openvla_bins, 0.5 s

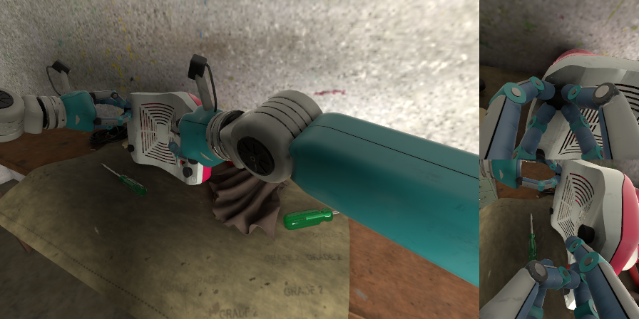R -98 -39 390, -63 -8 77, 69 41 60, 0, tips 0 16 108, 18 0 130, 0 26 132, -18 0 130. L -266 -116 547, 61 -20 77, 43 -73 -53, 13, tips 0 12 122, 15 0 122, 0 -14 122, -12 0 122. Head 26 31. Camera 327, 0 -85 -52

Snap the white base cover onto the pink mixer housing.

128 128 128 128 128 128 0 128 128 128 128 128 128 128 128 128 128 128 128 132 128 132 128 128 128 0 128 128 128 128 128 128 128 128 128 128 128 128 128 128
